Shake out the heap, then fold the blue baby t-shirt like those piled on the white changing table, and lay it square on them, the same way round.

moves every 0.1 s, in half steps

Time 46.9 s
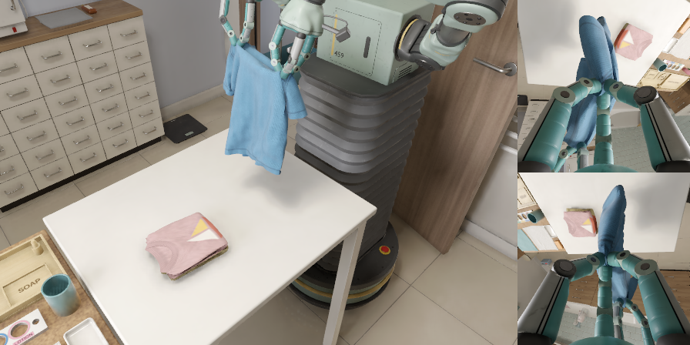C540 R485593481485595474599514495002t500495647i508507647m492507647e472558559 L511598451472595489502489401002t500508647i508494648m492494647e594554436

R458554466 L459568462
R445594457 L450600451
R459568470 L465572464
R509470514 L513474509
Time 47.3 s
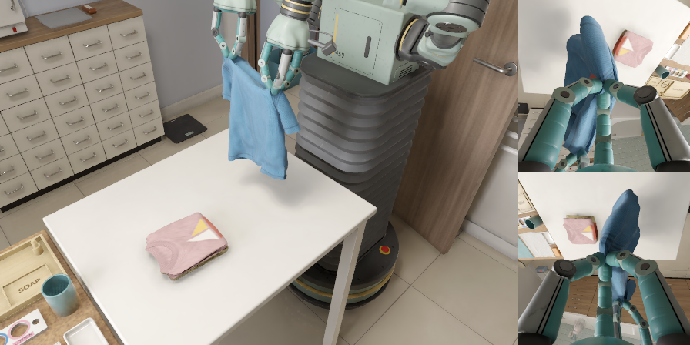C540 R479601475485597479599515497002t500495647i508507647m492507647e471563554 L505608445477597488501488401002t500508647i508494648m492495647e586560434

R548400551 L554402545
R534436537 L539436531
R493526499 L496528493
R458584469 L463586463
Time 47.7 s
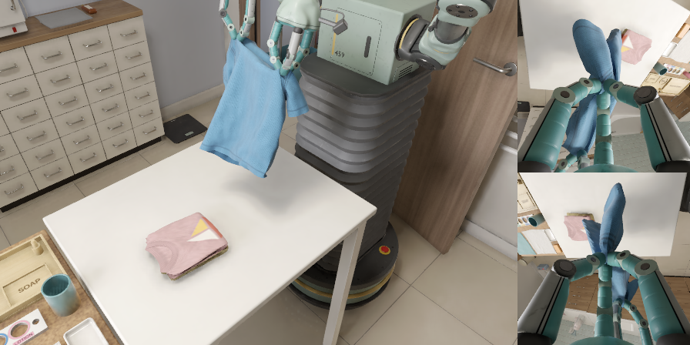C540 R484593480483596478599516497002t500495647i508507647m492507647e474557557 L510599450476596487501487401002t500508647i508494648m492494647e589555436

R455570466 L460572460
R499478504 L503478500e509478514
R543404545 L547406541
R534434537 L538438533
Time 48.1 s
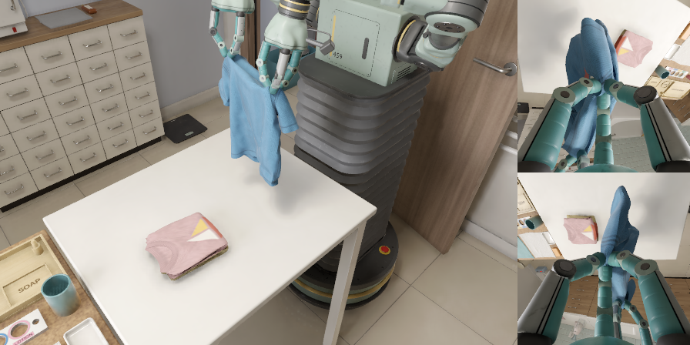C540 R480597476485597479599515497002t500495647i508507647m492507647e473559556 L506603446477597488501488401002t500508647i508494648m492495647e588556436

R497522503 L501526499
R462580473 L469584466
R456578465 L462580459
R483536489 L488538483
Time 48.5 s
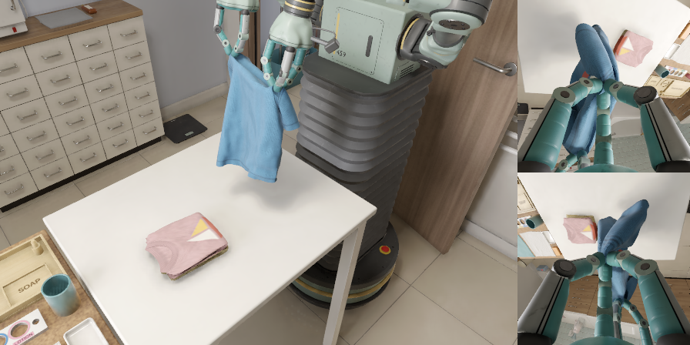C540 R480601476484596478599516497002t500495647i508507647m492507647e472562554 L506608446477596488501487401002t500508647i508494648m492494647e586560434

R516502521 L520502516
R531484537 L536486531
hold
hold
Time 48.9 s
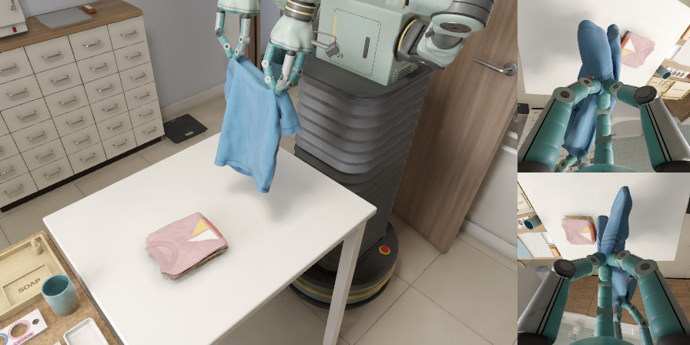C540 R482601478484596479599516497002t500495647i508507647m492507647e471562556 L508608448477596488501487401002t500508647i508494648m492495647e589558434

hold
hold
hold
hold
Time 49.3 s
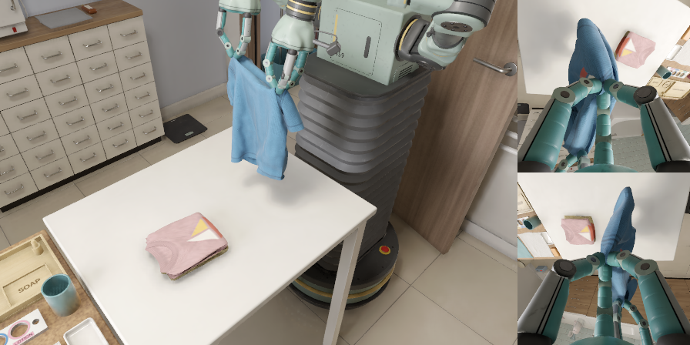C540 R482601478484596479599515497002t500495647i508507647m492507647e471562556 L508608448477597488501488401002t500508647i508494648m492494647e588558434

hold
hold
hold
hold
